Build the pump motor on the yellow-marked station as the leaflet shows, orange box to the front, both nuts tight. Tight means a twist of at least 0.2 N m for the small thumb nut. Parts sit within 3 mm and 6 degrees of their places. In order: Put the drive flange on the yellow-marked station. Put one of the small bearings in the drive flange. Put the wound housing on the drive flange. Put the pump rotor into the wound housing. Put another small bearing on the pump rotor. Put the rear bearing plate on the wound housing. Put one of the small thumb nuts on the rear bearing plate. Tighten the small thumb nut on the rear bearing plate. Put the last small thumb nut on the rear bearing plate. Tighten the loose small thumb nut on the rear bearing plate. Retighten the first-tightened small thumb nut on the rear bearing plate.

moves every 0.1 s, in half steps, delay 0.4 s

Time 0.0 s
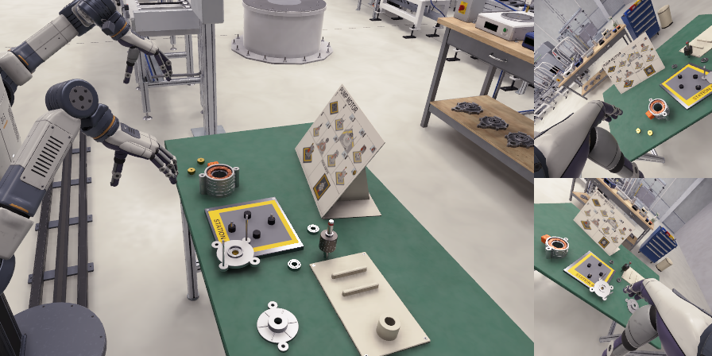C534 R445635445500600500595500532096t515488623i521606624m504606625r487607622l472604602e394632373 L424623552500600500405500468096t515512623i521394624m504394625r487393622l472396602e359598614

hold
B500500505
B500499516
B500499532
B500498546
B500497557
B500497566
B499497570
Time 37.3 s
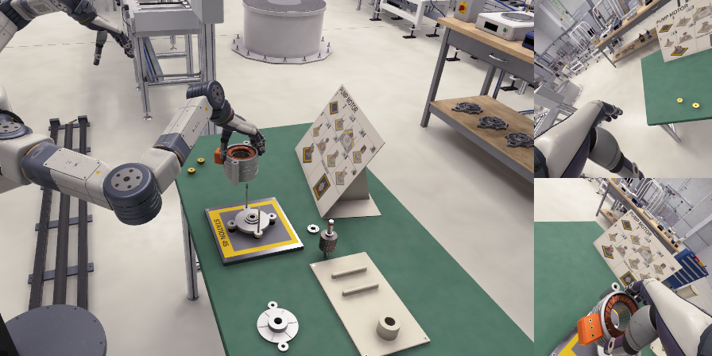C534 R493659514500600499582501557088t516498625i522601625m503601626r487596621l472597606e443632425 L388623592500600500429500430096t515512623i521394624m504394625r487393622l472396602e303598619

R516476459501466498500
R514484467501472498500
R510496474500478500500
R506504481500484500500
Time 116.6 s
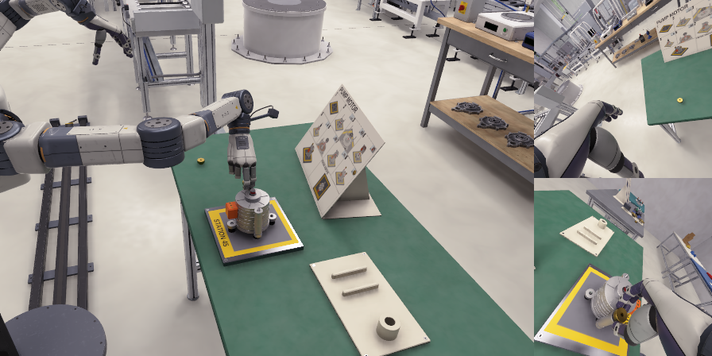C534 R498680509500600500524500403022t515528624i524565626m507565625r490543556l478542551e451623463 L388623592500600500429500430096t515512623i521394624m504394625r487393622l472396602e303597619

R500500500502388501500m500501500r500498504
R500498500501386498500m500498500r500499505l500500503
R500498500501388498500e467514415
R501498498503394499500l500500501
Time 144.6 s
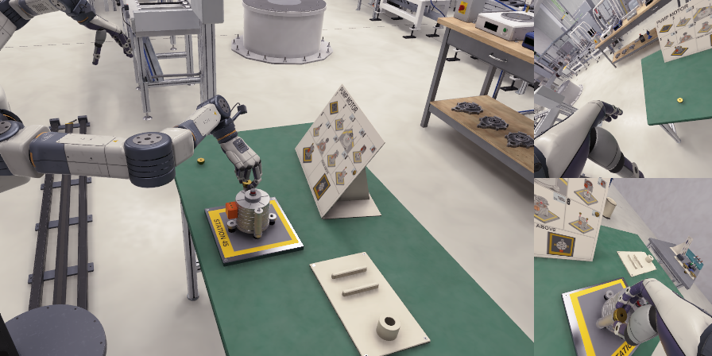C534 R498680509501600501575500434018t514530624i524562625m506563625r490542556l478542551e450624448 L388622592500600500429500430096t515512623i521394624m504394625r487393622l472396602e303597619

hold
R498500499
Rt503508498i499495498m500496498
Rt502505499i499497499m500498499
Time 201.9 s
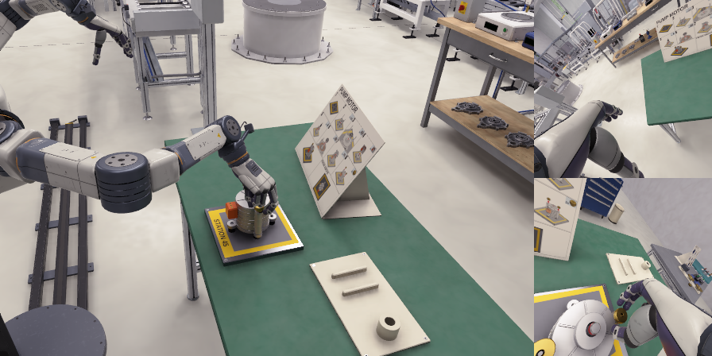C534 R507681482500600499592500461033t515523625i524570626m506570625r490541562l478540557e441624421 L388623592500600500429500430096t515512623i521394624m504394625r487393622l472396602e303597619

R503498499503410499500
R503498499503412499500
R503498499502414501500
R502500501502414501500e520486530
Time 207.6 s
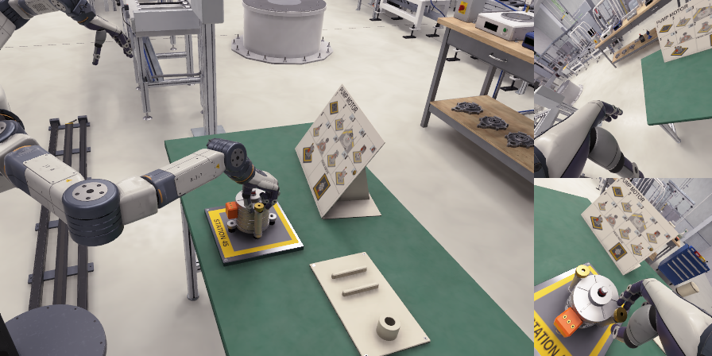C534 R507681482500600499579501562032t515523625i524570625m506570625r490541565l479539559e432629407 L388623592500600500429500430096t515512623i521394624m504394625r487393622l472396602e303597619

R502496501504444497500
hold
hold
hold
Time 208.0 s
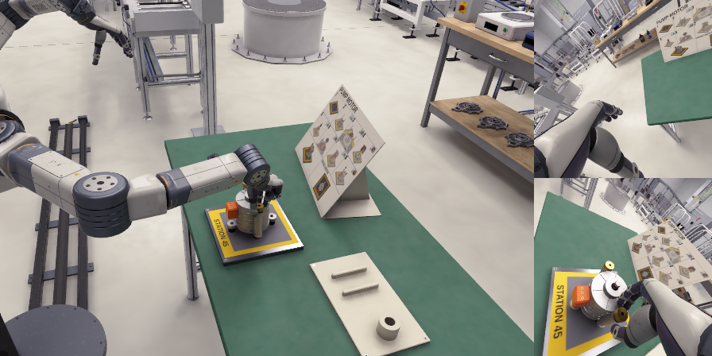C534 R507681482499600499530501595032t515523625i524570625m506570625r490541566l479539560e435628411 L388623592500600500429500430096t515512623i521394624m504394625r487393622l472396602e303597619

hold
hold
hold
hold
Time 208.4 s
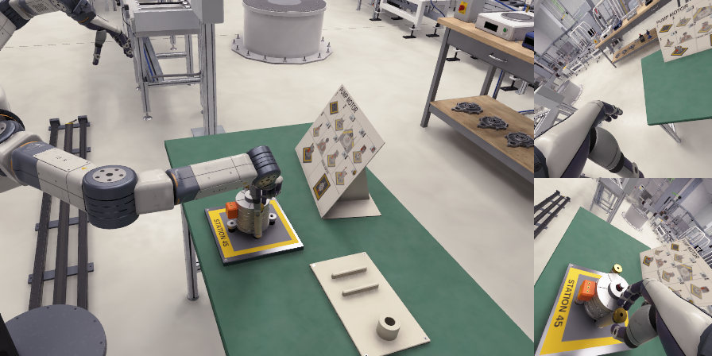C534 R507680482500600501514499599032t515523625i524570625m506570625r490541566l478539560e438626416 L388623592500600500429500430096t515512623i521394624m504394625r487393622l472396602e303597619

hold
R501500498
Rt500506500i500493500m500492500
R500502500497498501500i500490500m500490500
Rt500505500i500496500m500495500
R500500500500500500500t500505500i500501500m500501500
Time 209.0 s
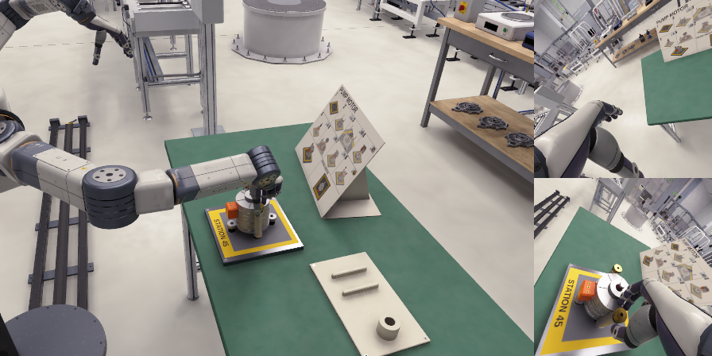C534 R507680482500600501514499599032t515523625i524570625m506570625r490541566l478539560e438626416 L388623592500600500429500430096t515512623i521394624m504394625r487393622l472396602e303597619

Rt500504499i499498500m500498499
Rt501509497i499494499m500494498r500500498l500501498
R500502500500512500500t501513496i499491498m500491497r500500497l501500497
R500502500499544502500r500500497l501501497
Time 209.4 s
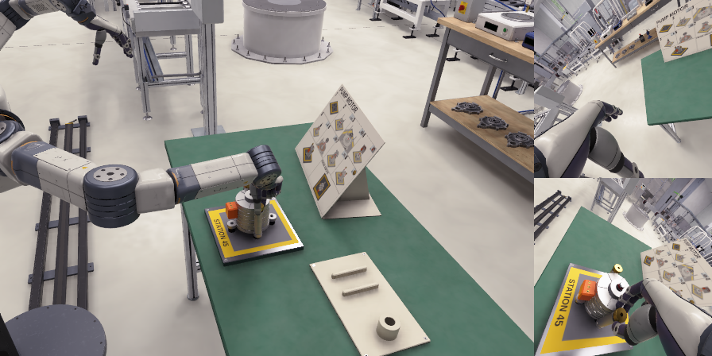C534 R507681482500600500513500599021t515528625i524564625m506564626r490541566l478539560e438626416 L388623592500600500429500430096t515512623i521394624m504394625r487393622l472396602e303597619

R499502497497572501500t501514496r500500497l501501497
R499500497500586500500r500500497
R499500497501588498500m499492497r500500497l500500498
R500500500501588498500
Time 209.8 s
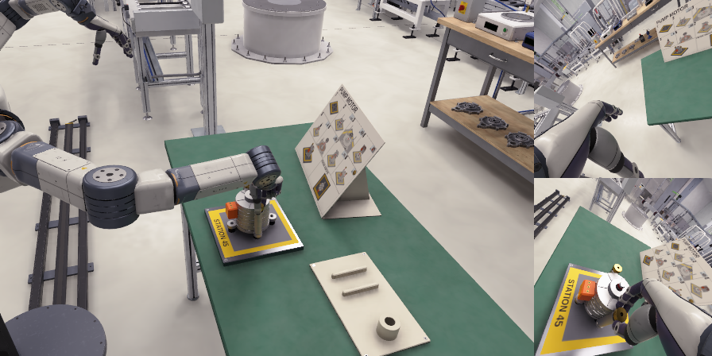C534 R507681482500600500516500599019t515529624i524563625m506563625r490541564l479539558e438626415 L388623592500600500429500430096t515512623i521394624m504394625r487393622l472396602e303597619

R500500500500588500500r500501497l500500498
R500500500500590500500
R500500500500594500500i498492497r500501498l500501498
R501500498500604500500
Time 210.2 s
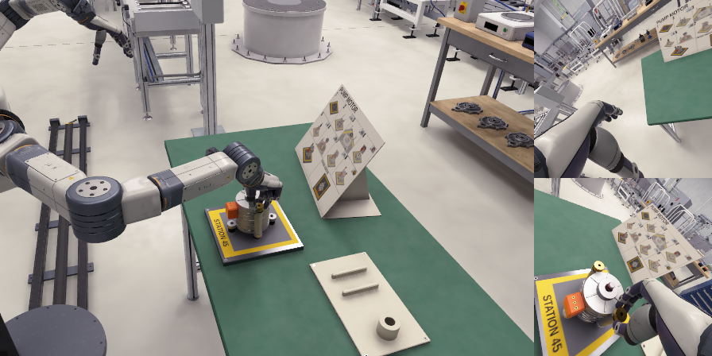C534 R507681482499600500564501577018t515530624i524563625m506563625r490541560l479540555e432629408 L388623592500600500429500430096t515512623i521394624m504394625r487393622l472396602e303597619

R501500498500610500500r500501498l500501498e541470562
R500500500498616499500
R501500498498620499500
R501500498499622502500e550472608
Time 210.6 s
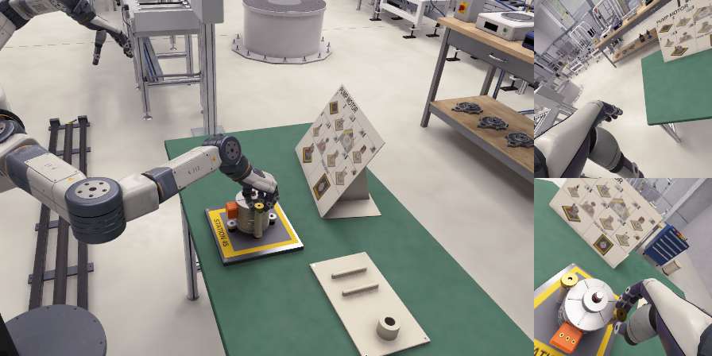C534 R507681482500600500597500525018t515530624i524563625m506563625r490542558l479541553e433629409 L388623592500600500429500430096t515512623i521394624m504394625r487393622l472396602e303597619

R501500498499622502500
R501500498499622502500i499493498m500494498r499501500
R500500500499610502500
R500500500500568500500e514498561
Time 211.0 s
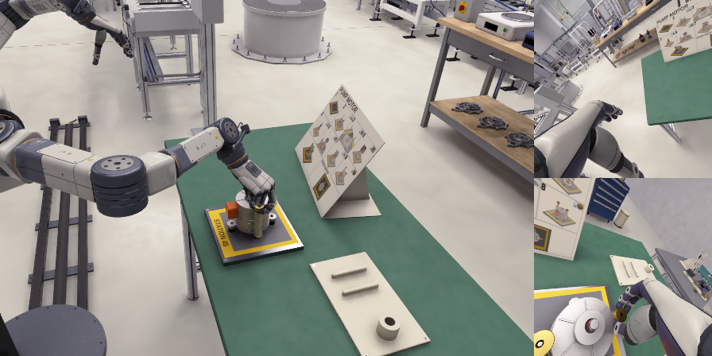C534 R507681482500600500586500449018t515529624i524563625m506562625r490542556l478542551e442623423 L388623592500600500429500430096t515512623i521394624m504394625r487393622l472396602e303597619

R500500500500528500500
hold
hold
Ri499495499m500494498
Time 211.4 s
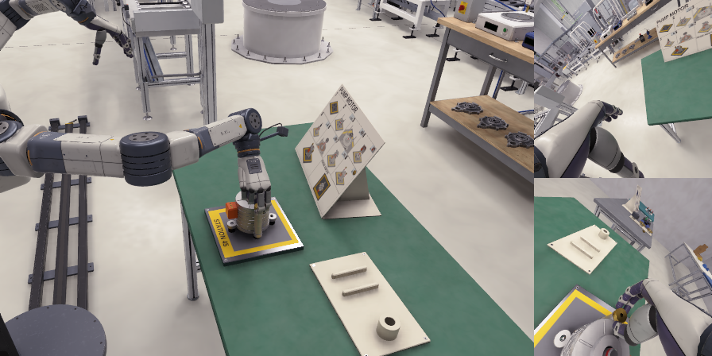C534 R507681482500600500523500403018t515529624i524562625m506562625r490543556l478542551e449621443 L388623592500600500429500430096t515512623i521394624m504394625r487393622l472396602e303597619

Rt501507498i499497499m500497499
R501500498500492500500t500499500i500500499m500500499
R501500498500456500500t500497500i500502500m500502500
R501500498500416500500t500496500i500504500m500504500
R498500499500392500500t500495500i500506501m500508500r500498502l500499502
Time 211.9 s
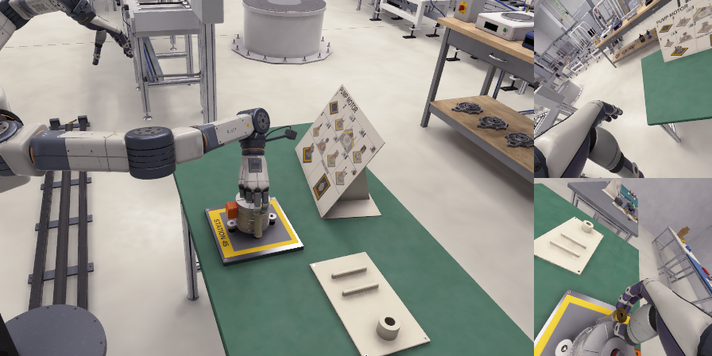C534 R507681482500600500510500401018t514529624i524562625m506562625r490543556l478542551e450621447 L388623592500600500429500430096t515512623i521394624m504394625r487393622l472396602e303597619

R498500499500386500500t500497500r500499504l500499503
R498500499500384500500i500503500m500504500r501497504l501498506e458514399
R500500500503384499500t501500500i500502500r500499505l500500504
R499500502503386499500r500500504l500500502
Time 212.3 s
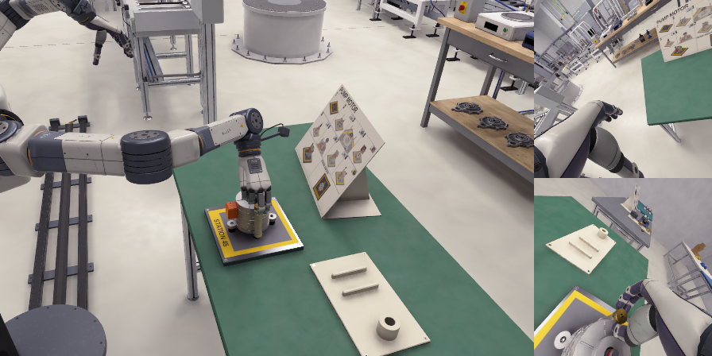C534 R508681482500600500538500407024t514526624i524565625m506565625r490543556l478542551e448620440 L388623592500600500429500430096t515512623i521394624m504394625r487393622l472396602e303597619

R500500500503386499500r500500504l500500502
R501498498501392498500r500500502
R501500498501398498500r500500502
R500500500503404499500r500500502l501500501
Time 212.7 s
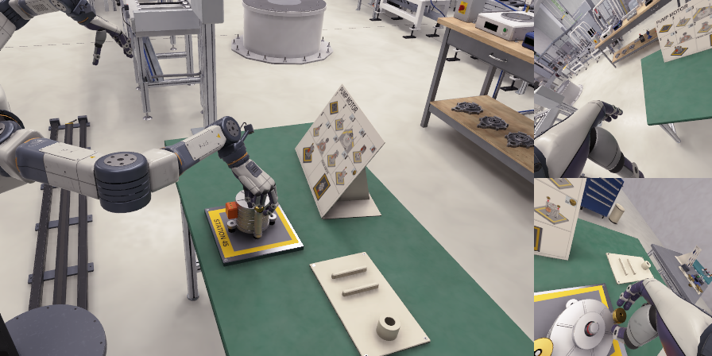C534 R507681482499600499592500462033t515523624i524570625m506571625r490540561l478540556e440623421 L388623592500600500429500430096t515512623i521394624m504394625r487393622l472396602e303597619

R501500498502410501500
R503498499502414501500l501500501
R503500499502414501500l500499501
R502500501503412499500e523486533
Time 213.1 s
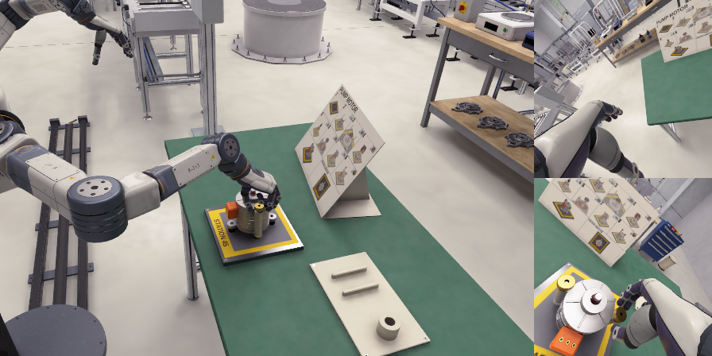C534 R507681482500600499594500535033t515523624i524570625m506571625r490540565l478540558e433629408 L388623592500600500429500430096t515512623i521394624m504394625r487393622l472396602e303597619

R502500501503424499500
R502498501501456498500
R500500500500482500500
hold
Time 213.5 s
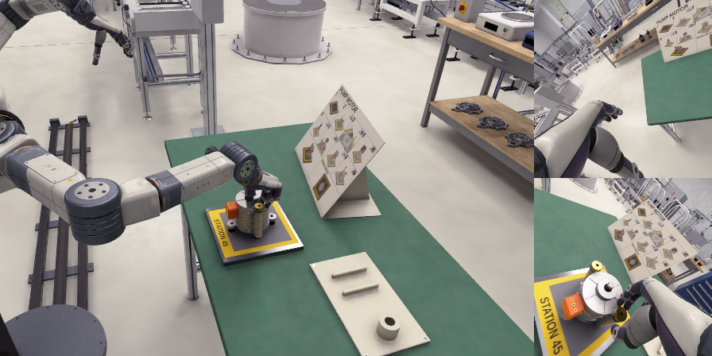C534 R507681482499600499557501582033t515523624i524570625m506571625r490540566l479539559e433629409 L388623592500600500429500430096t515512623i521394624m504394625r487393622l472396602e303597619

R500500500500500500500
R500500500t500503500i500497500m500497500
Rt500506500i500495500m500495500
R499500502t500505499i499498499m500498499r500500499l501500499
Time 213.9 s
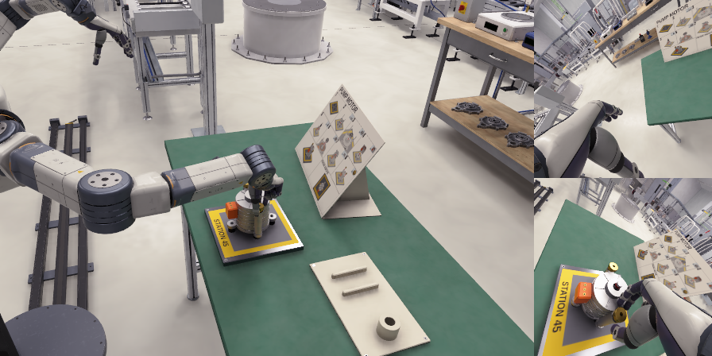C534 R507681482500600500525500597033t515523624i524570625m506571625r490540566l478539560e436627413 L388623592500600500429500430096t515512623i521394624m504394625r487393622l472396602e303597619

Rt500504500i500495500m500495500r500500499l501500500
Rt500503500r499500500
Rt500498501r500500501
R500500500500502500500t499500500i500499500
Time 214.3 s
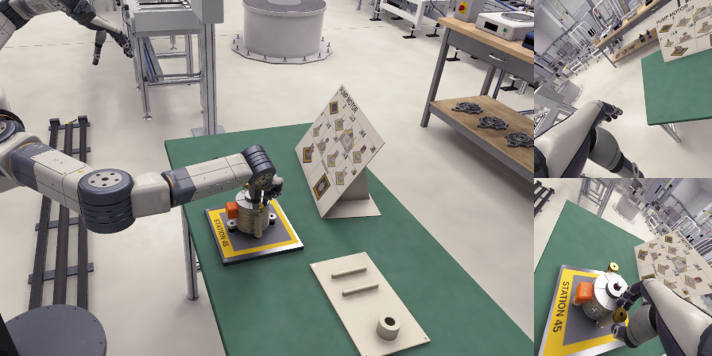C534 R507681482500600500525500597027t515526624i524568625m506568625r490540566l478539560e436627413 L388623592500600500429500430096t515512623i521394624m504394625r487393622l472396602e303597619

R500502500500528500500t500506498i499498499m500498499r500500499
R501502498500560500500t501512497i499495498m500496498r500500497l500500498
R498500499500578500500t502514496i499493498m500494498l501500497
R500498500500584500500r500500497
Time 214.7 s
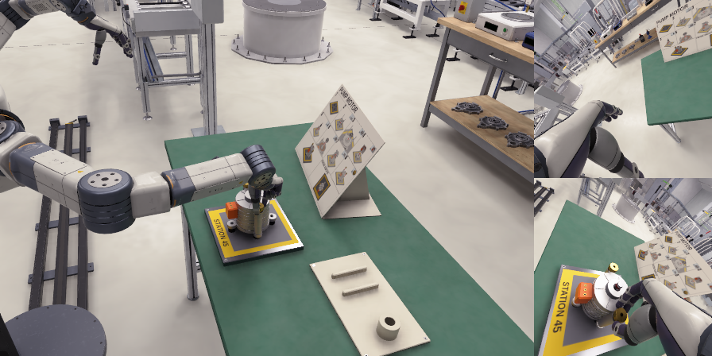C534 R507681482500600500525500597021t515528625i524564626m506564625r490540566l479539559e436627413 L388623592500600500429500430096t515512623i521394624m504394625r487393622l472396602e303597619

R500500500500586500500m500494498r500500497l501501497
R500500500500588500500i498492498r500500497
R500500500500594500500r500500497l500500498
R502500501500596500500r500500497l500500498
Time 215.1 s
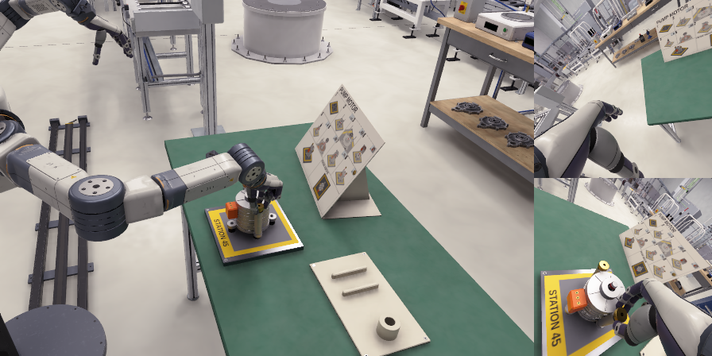C534 R507681482500600499555500584019t514530624i524563625m506563625r490540564l479539558e433629409 L388623592500600500429500430096t515512623i521394624m504394625r487393622l472396602e303597619

R500500500500604500500e533474548
R500500500500612500500r500501497l500501498 Le503506502
R500500500498616499500e548462582
R500500500497616501500
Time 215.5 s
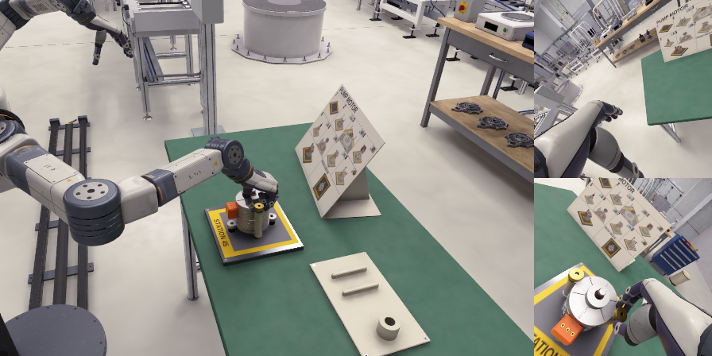C534 R507681482500600500593500537018t515530624i524563625m506563625r490540561l479540555e432629408 L388623592500600500429500430096t515512623i521394624m504394625r487393622l472396602e303597619

R500498500499618502500r499501499l500501499
R500500500499618502500e542480610
R500500500499616502500
R500498500499608502500i499493498r500502499
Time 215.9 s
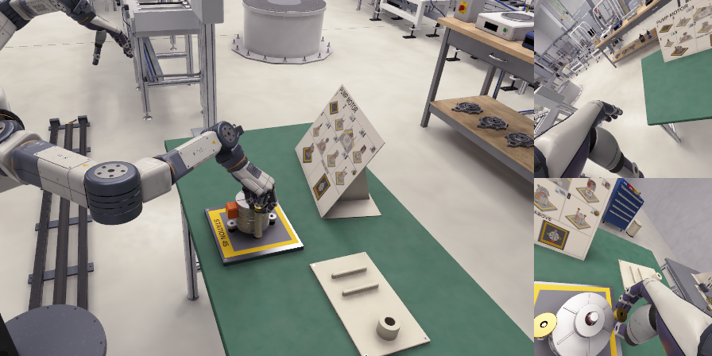C534 R507681482500600501594500465018t515530624i523563625m506563625r490541557l479540552e440624419 L388623592500600500429500430096t515512623i521394624m504394625r487393622l472396602e303598619

R500500500499574502500
hold
R498498499
hold
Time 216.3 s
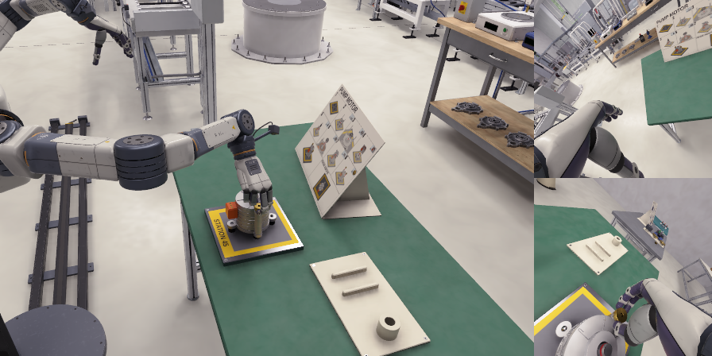C534 R507681482501600500540500408018t514529624i523562625m506563625r490541557l478541551e448620439 L388623592500600500429500430096t515512623i521394624m504394625r487393622l472396602e303598619

hold
Rt502507499i499497499m500497499
Rt499500500i500499500m500499500
Rt500498500i500502500m500502500
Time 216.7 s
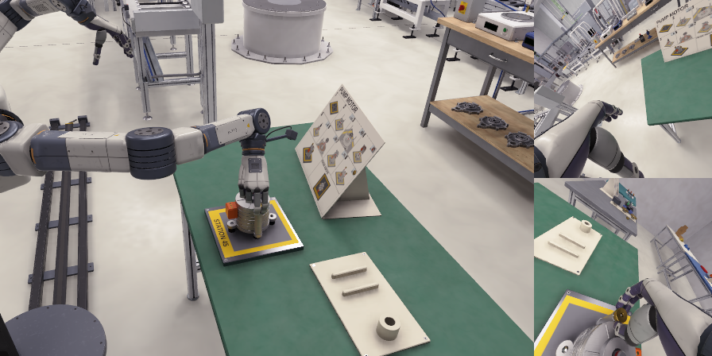C534 R507681482501600500509500400018t513529624i524562625m506563625r490543556l478541551e450621447 L388623592500600500429500430096t515512623i521394624m504394625r487393622l472396602e303598619

Rt500496500i500504500m500504500
Rt501495500i500508500m500507500r500499502l500499502
Rr500497503l501497503
Rt501499500i500503500m500503500r500499505l500499505
Rt501500500r500499503l500499503
R500492500r500500502l500500502
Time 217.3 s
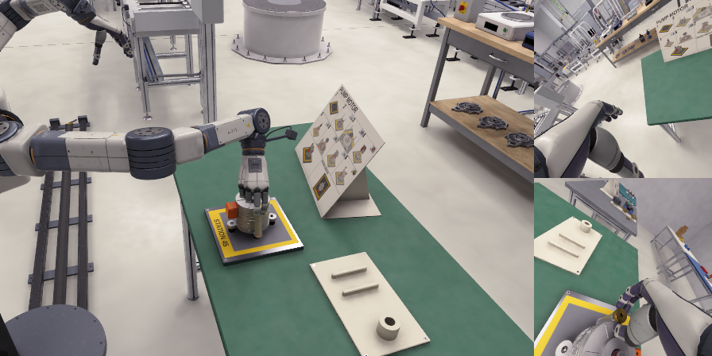C534 R507681482500600500509500400024t513526624i524565625m506565625r490543556l478541551e450621447 L388623592500600500429500430096t515512623i521394624m504394625r487393622l472396602e303598619

R500476500r500500502l501500502
R500462500r500500502
R500458500r500500502
R500468500r500500502l500500502e500482504
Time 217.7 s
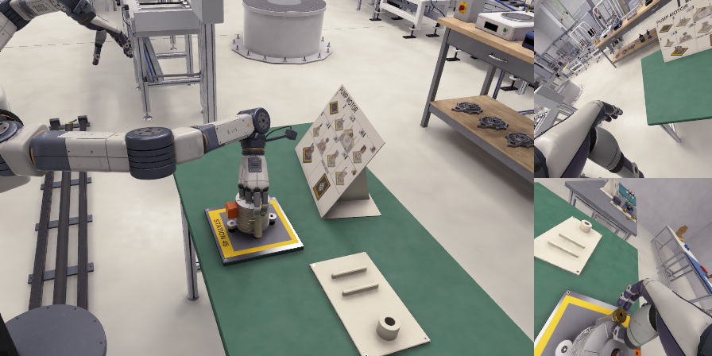C534 R507681482500600500509500400032t514523624i524570626m506570625r490541561l478539556e450621447 L388623592500600500429500430096t515512623i521394624m504394625r487393622l472396602e303598619

R500482500r500500502
Rr500500502
hold
Rr500499501
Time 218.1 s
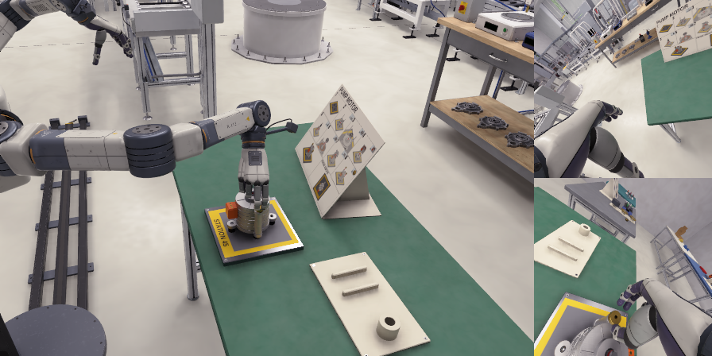C534 R507674482500600500509500400032t515523624i524570626m506570625r490541563l479539557e449619447 L388623592500600500429500430096t515512623i521394624m504394625r487393622l472396602e303598619

hold
Rt500496501i499505501m500496498
Rt500486502i497517502m499483487
Rt500474501i495527501m499474467
Rt501472499i494526498m500481462
Rt500479497i494517496m501493470
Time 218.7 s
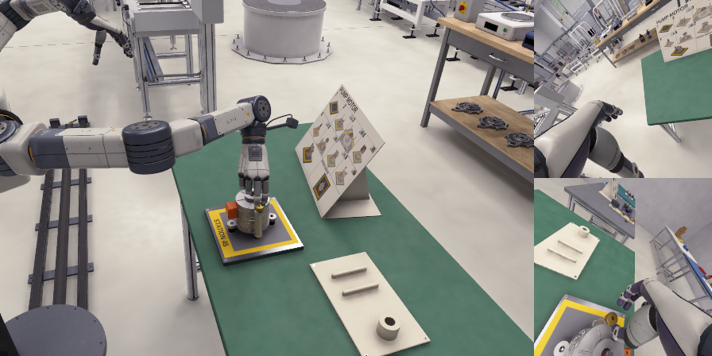C534 R507672482500600500509500400032t515523624i524570626m506570625r490540566l478539559e449617447 L388623592500600500429500430096t515512623i521394624m504394625r487393622l472396602e303598619

Rt500490497m501499482
hold
hold
hold
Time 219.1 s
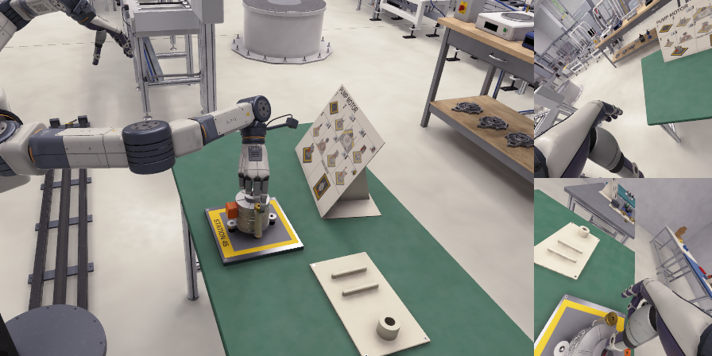C534 R507672482500600500509500400058t515498626i519598627m505545593r490540566l478539559e449617447 L388623592500600500429500430096t515512623i521394624m504394625r487393622l472396602e303598619

R500500500500488500500t500504501i500498501
R500500500500472500500t500516501i500488502
R500500500500452500500t500517498
R500500500500438500500t500513494i500487496
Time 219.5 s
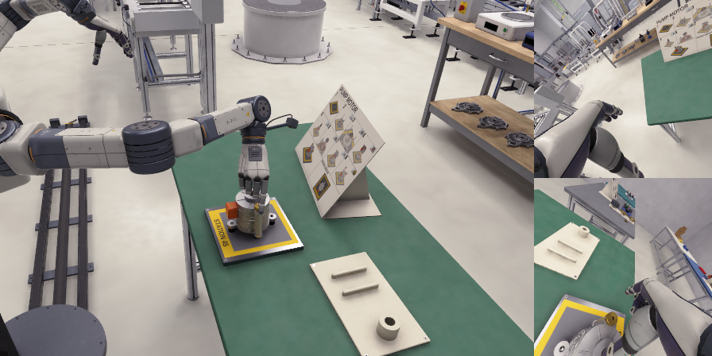C534 R507672482500600500509500400071t515488623i515605624m506544575r490540566l478539559e449617447 L388623592500600500429500430096t515512623i521394624m504394625r487393622l472396602e303598619

R500500500500424500500t501511487i500490491
R500500500500414500500t501510486i501487483e475506425
R500500500500408500500t501511489i501489486
R501500498502406501500t500505495i501492492
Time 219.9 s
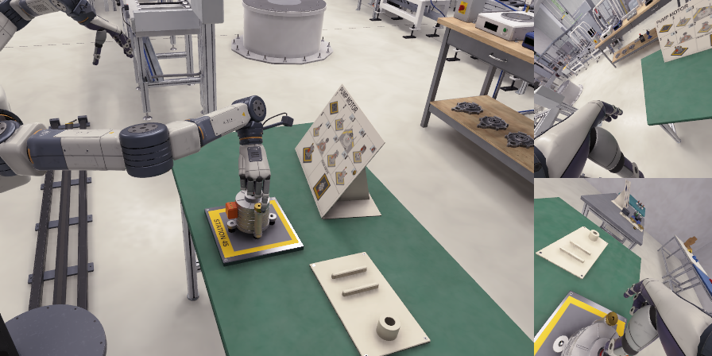C534 R507672482500600500526500403052t515502624i515595626m506544575r490540566l478539559e448617443 L388623592500600500429500430096t515512623i521394624m504394625r487393622l472396602e303598619

R501500498502408501500t500504498i500497498
R501500498501408498500t500501499m500500499
R500500500501408498500t500504499i500497499m500500498r500500499l501500499
R500500500503406499500t500500499i500498500m500500499r500501500l501500500
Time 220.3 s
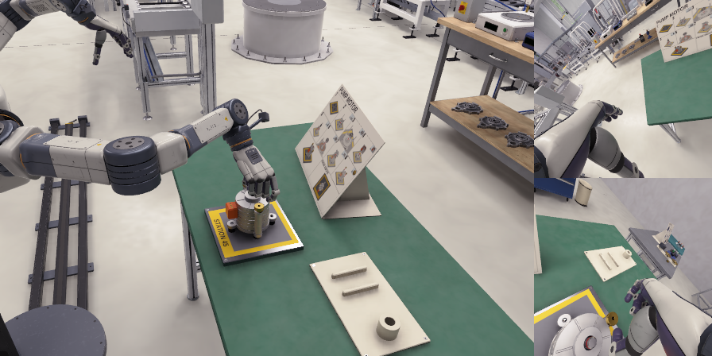C534 R507672482500600499574500433029t516516608i516577610m506544575r490540566l478539559e444619429 L388623592500600500429500430096t515512623i521394624m504394625r487393622l472396602e303598619

R500500500502408501500t500503500i500495499m500500498r500501498l500500499
R501500498502406501500t500499500i500501500m500500501r500500501l500500501
R503500499502406501500
R503500499503406499500
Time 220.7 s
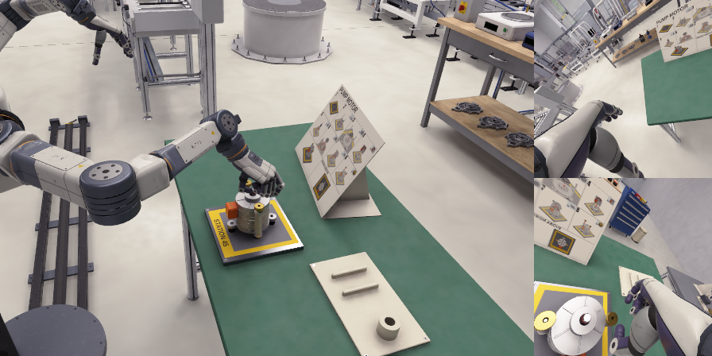C534 R507672482500600499600500491023t516520606i516574607m506544574r490540566l479539559e437625414 L388623592500600500429500430096t515512623i521394624m504394625r487393622l472396602e303598619

R503500499503410499500
R503504499503414499500
R500522500500432500500e516486525
R502538501500454500500
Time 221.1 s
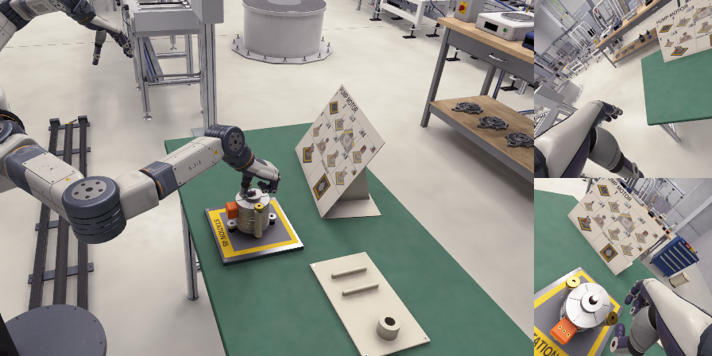C534 R507672482499600499585501553022t516521606i517573607m506544574r490540566l479539559e432628408 L388623592500600500429500430096t515512623i521394624m504394625r487393622l472396602e303598619

R500546500500476500500
R501544498500490500500
R500532500
R500524500
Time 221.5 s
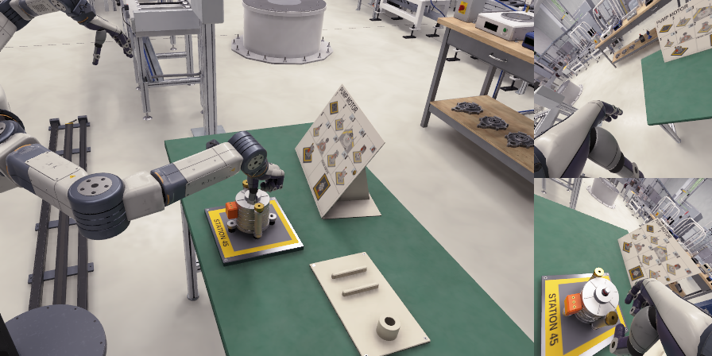C534 R508674482500600500543500590023t516520606i517573607m506544574r490540566l479539560e434627411 L388622592500600500429500430096t515512623i521394624m504394625r487393622l472396602e303598619

hold
hold
R500500500
hold
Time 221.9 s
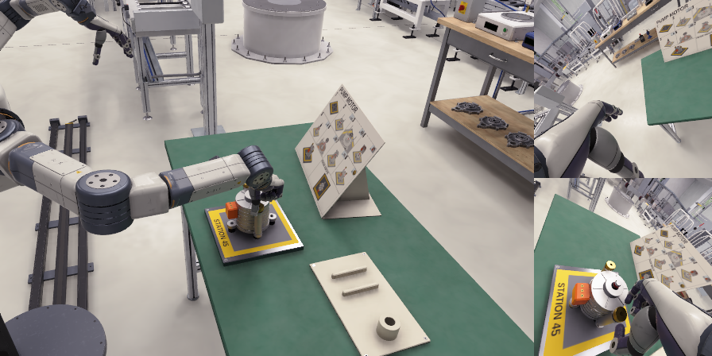C534 R508682482500600500532500595023t516520606i517573607m506544574r490540566l479539560e436627413 L388623592500600500429500430096t515512623i521394624m504394625r487393622l472396602e303597619

hold
Rt500504501i500496501
hold
Rt501504500i501495500
Rt501503500i501495500
Ri501495500
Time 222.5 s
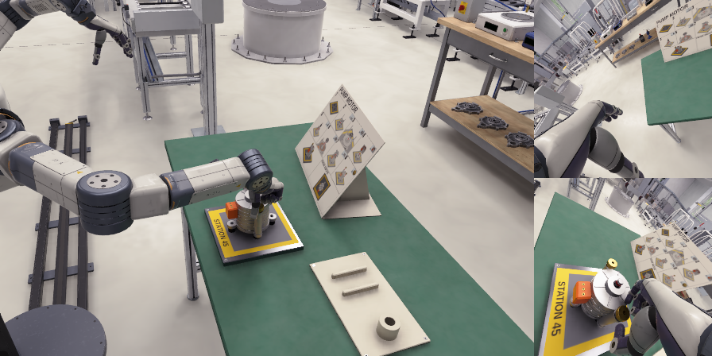C534 R508684482500600500532500595023t516520606i517573607m506544574r490540566l479539560e436627413 L388623592500600500429500430096t515512623i521394624m504394625r487393622l472396602e303597619

Rt500502500i500495500
Rt500503500i500499500
Rt500503500
Rt500499499i500498499
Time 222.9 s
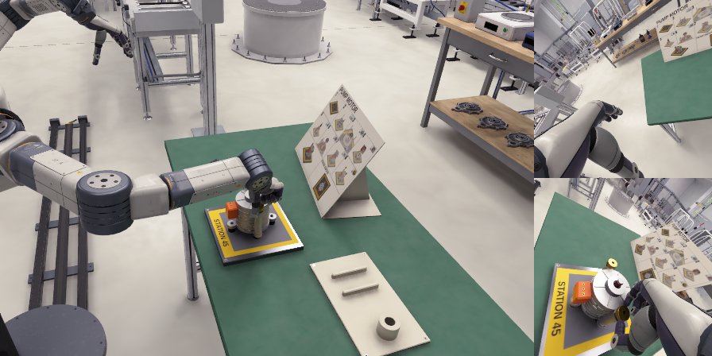C534 R508684482500600500533500595015t517525607i518567608m506544574r490540566l479539560e436627413 L388623592500600500429500430096t515512623i521394624m504394625r487393622l472396602e303597619

Rt501506497i502491496m500500498r500500498l500500499
Rt501513494i503484492m500500497r500500497l500500497
Rt502519492i504481489m500500497r500500497l501500497
R498500499500510500500m500500497r500500497
R498500499500528500500t502519491i504480488m500500497r500500497l501501498
R500502500502542501500m500500497r500500497l500500498
R501502498502548501500m500500497r500500497l500500498
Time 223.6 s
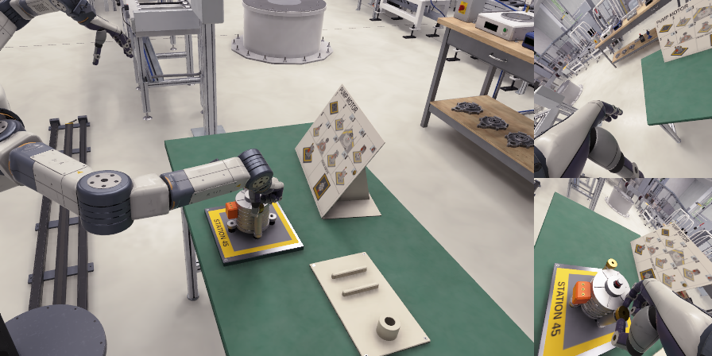C534 R508684482500600500533500595011t517528606i518564608m506544572r490540565l479539558e436627413 L388623592500600500429500430096t515512623i521394624m504394625r487393622l472396602e303597619

R498502499500548500500m500500497r500500497l500500498
R498502499500548500500
R498502499500548500500m500500497r500501498l500501498
R498502499500550500500
